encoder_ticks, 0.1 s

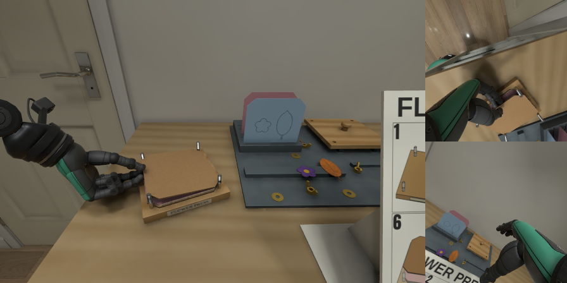R joints 136 84 -56 118 -93 92 -147, 449 -341 337, 43 0 -90, 90 0 43, 96, tips 15 -12 123, 21 106 124, 4 106 125, -13 107 122, -28 104 102. L joints 140 69 -118 114 117 -55 147, 556 152 52, 36 -88 -30, 8 -29 95, 5, tips 15 -37 124, 24 -57 125, 7 -57 125, -10 -43 56, -22 -42 51. Torso joints 110. Base. Head -1 13. Camera 238 -1 319, 85 -1 -52, -1 -100 0
3601,3001,1407,3388,985,3089,375,96,15,-12,123,21,106,124,4,106,125,-13,107,122,-28,104,102,3639,2833,701,3344,3379,1425,3724,5,15,-37,124,24,-57,125,7,-57,125,-10,-43,56,-22,-42,51,110,0,0,2048,2039,2195

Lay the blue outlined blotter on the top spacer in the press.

3601,3001,1407,3388,985,3089,375,96,15,-12,123,21,106,124,4,106,125,-13,107,122,-28,104,102,3646,2858,706,3349,3382,1402,3712,6,15,-36,124,24,-57,125,7,-57,125,-10,-43,60,-22,-40,55,110,0,0,2048,2039,2195
